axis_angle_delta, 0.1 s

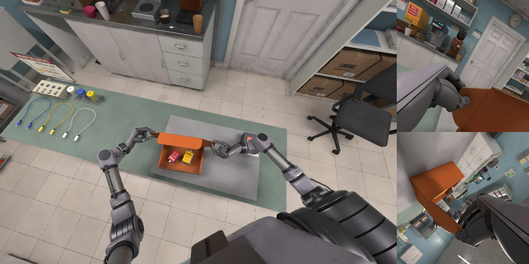R 354 -178 190, 79 58 19, -56 82 -14, 8, tips 15 33 124, 22 60 126, 5 53 125, -11 40 66, -27 38 60. L 540 100 195, -19 -91 -37, -95 27 -17, 3, tips 15 -38 125, 21 -57 125, 5 -55 125, -11 -40 67, -27 -37 59. Base. Camera 211 -23 869, 33 -15 -93, -41 -91 0

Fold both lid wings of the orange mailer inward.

right position: 0.0 0.0 0.0; gripper: 0.1; thumb: 0.0 0.7 -0.1; index: 0.0 -0.4 -0.1; middle: 0.0 -0.1 -0.1; ring: 0.0 0.0 -0.1; little: 0.0 0.0 -0.1
left position: 0.0 0.0 0.0; gripper: 0.0; thumb: 0.0 -0.4 0.0; index: -0.1 0.5 0.0; middle: 0.0 0.5 0.0; ring: 0.0 0.0 -0.1; little: 0.0 0.0 0.0
base: 0.0 0.0 0.0
